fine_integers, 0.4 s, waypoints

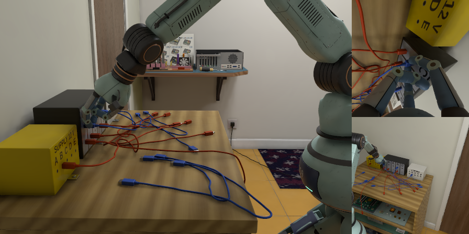R 645 98 915, 58 -13 -81, 78 -20 59, 22, tips 0 29 102, 10 -2 145, -18 3 149. Base. Camera 405 944 1160, 2 -96 -26, -100 -2 -1
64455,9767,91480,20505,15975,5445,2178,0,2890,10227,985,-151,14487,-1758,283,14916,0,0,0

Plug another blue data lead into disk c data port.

64563,9797,91344,20492,15979,5440,777,0,2875,10183,7,145,14158,-218,132,14353,-7,-16,0
